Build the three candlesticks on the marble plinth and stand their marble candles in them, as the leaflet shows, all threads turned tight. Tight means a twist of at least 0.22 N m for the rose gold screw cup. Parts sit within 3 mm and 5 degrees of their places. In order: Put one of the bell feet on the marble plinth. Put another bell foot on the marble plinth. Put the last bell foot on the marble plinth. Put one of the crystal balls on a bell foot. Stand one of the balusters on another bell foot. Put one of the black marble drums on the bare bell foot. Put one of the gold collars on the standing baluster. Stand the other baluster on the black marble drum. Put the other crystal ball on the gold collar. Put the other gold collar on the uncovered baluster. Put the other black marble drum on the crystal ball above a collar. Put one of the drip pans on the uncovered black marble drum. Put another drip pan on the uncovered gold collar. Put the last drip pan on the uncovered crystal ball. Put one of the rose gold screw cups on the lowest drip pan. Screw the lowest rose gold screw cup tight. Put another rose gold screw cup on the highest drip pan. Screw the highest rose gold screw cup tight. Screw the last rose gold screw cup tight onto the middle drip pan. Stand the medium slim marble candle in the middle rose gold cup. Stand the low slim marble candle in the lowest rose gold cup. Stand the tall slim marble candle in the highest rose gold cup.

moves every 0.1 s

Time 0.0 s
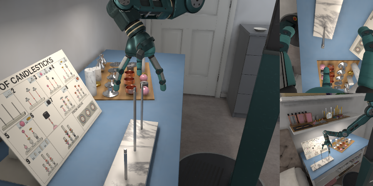C526 R500577429500600500412500548148t500416653i573542653m427542653e541517471

hold
R504504498500497500500
R510510495500493500500
R516515493500488500500
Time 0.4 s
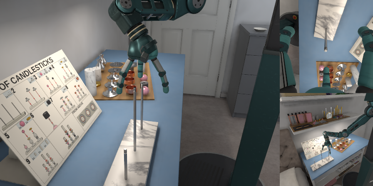C526 R502580428500600500409500542148t500416653i573542653m427542653e542517470

R519518491500484500500
R520520492500483500500
R518519493500483500500
R516518496500482500500
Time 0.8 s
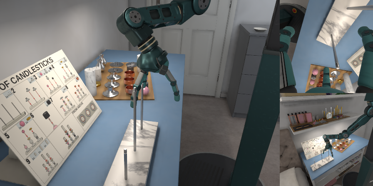C526 R510588425500600500402500519148t500416653i573542653m427542653e545517467

R514516498499482500500
R514516499500482500500
R513515501500481500500
R510513502500482500500
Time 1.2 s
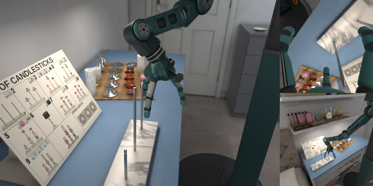C526 R516595425500600499400500491148t500416653i573542653m427542653e547517463

R508512504500483500500
R507511505500482500500
R506511506500481500500
R505510508501482500500
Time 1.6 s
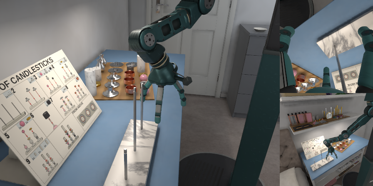C526 R519600427500600499406500465148t500416653i573542653m427542653e548516462

R504509508501482500500
R503508509500482500500
R502508510500482500500
R501508512500482500500
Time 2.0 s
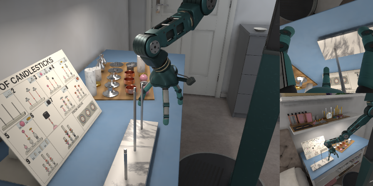C526 R520603431500600500419500442148t500416653i573542653m427542653e549517461

R501508513501482500500
R500507514501482500500
R498507514500482500500
R497506514500483500500
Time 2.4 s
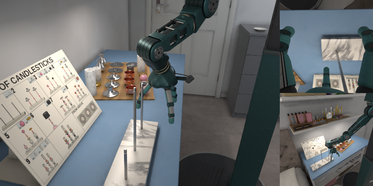C526 R519606437501600500437500423148t500416653i573542653m427542653e551519463

R496506515500483500500
R494505516500483500500
R493505518500482500500
R491504519500482501500
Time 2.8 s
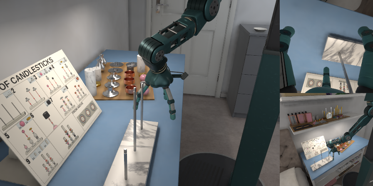C526 R517608444501600500459500409148t500416653i573542653m427542653e554523466

R491504520500482501500
R489503520500482501500
R488502520500482500500
R488500520500482500500
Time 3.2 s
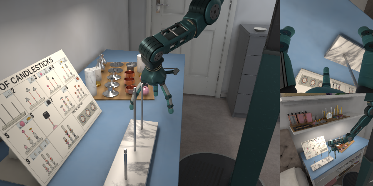C526 R512609452501600500484500401148t500416653i573542653m427542653e557526472

R488498520500482501500
R489497520500482501500
R490497519501482501500
R490496517500482501500
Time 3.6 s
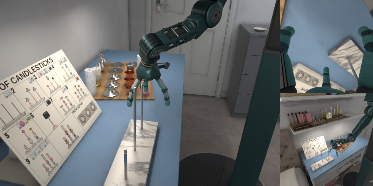C526 R507608460500600500511500401148t500416653i573542653m427542653e560530478

R491494517500482500500
R492493517500482500500
R492493516501482501500
R493493515501482501500
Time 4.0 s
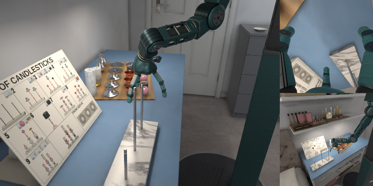C526 R504605467500600500536500407148t500416653i573542653m427542653e565533483

R493493514500482500500
R494492514500482500500
R494491514500482500500
R494492514500482500500
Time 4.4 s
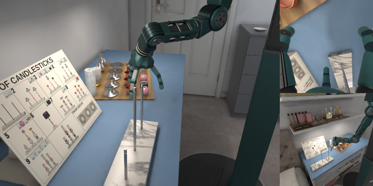C526 R501602473500600500560500420148t500416653i573542653m427542653e569535488

R494492513500483500500
R496493511500486500500
R497494508500489501500
R498497505500493501500
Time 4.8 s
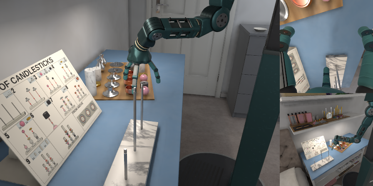C526 R499599477500600500574500433148t500416653i573542653m427542653e572536491

hold
R500499500
hold
hold
B503500506
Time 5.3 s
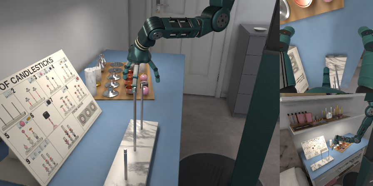C526 R499599477500600500575500434148t500416653i573542653m427542653e573536492

B511500520
B522501539
R498501500 B531501554
R496502500500499499500 B535502561
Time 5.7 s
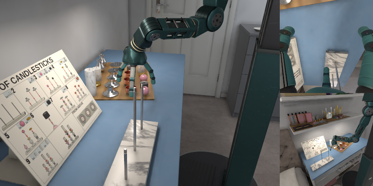C526 R493599469499600500582501443148t500416653i573542653m427542653e566536492

R497502500 B535502561
B531502554
B523501539
B511500520
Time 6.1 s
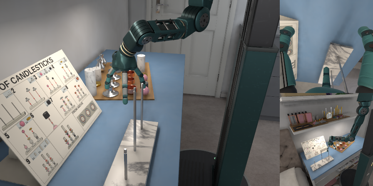C526 R486599457500600500590500456148t500416653i573542653m427542653e554536490

hold
R502498501
hold
hold
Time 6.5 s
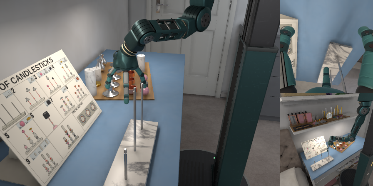C526 R487599457500600500590500456148t500416653i573542653m427542653e554536490

hold
R499501500500501500500
hold
hold
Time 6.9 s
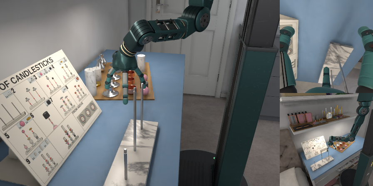C526 R486599457500600500589500455148t500416653i573542653m427542653e554536490

hold
hold
R495501513500500501500t500504500i497498500m503498500
R490501527499500501500t500509500i492495500m508495500
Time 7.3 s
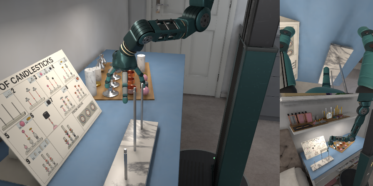C526 R485599461499600500589501455147t500418653i571541653m429541653e554537491

R486501541498500502500t500512500i490494500m510494500
R483500549498500503500t500510500i491495500m509495500
R482500553498500503500t500507500i491495500m509495500
R481501552499501503500t500505500i491495500m509495500
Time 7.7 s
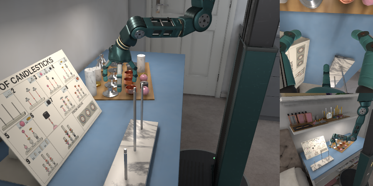C526 R478599481496600496589502455121t500430653i559534653m441534653e557538497

R480504551499501503500t500505500i491495500m509495500
R480508551499502502500t500506500i491495500m509495500
R480513549499502502500t500507500i491495500m509495500
R482518544500502502500t500508500i490494500m510494500
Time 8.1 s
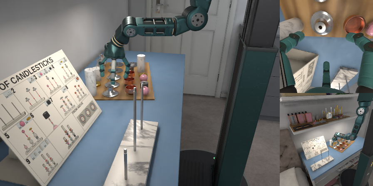C526 R469604501493600495588503453100t500438653i549528653m451528653e555538501

R488521532500501502500t500508500i490494500m510494500
R493521518500501502500t500508500i490494500m510494500
R498513507t500508500i490494500m510494500
R500504501t500508500i489494500m511494500
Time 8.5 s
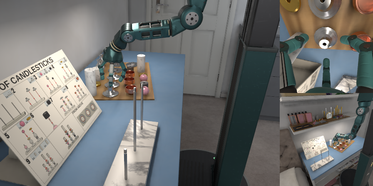C526 R467610508491599494587505452075t500448653i537521653m463521653e551537503

Rt500509500i489494500m511494500
Rt500512500i495497500m505497500
Rt500512500i495497500m505497500
Rt500513500
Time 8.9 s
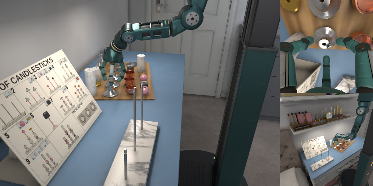C526 R467610508491599495587505452054t500461653i529517653m471517653e551537503

Rt500503499i494497498m506497498
Rt500502500i499499500m501499500
Rt500502499i499499499m501499499
Rt500512497i489494496m511494496
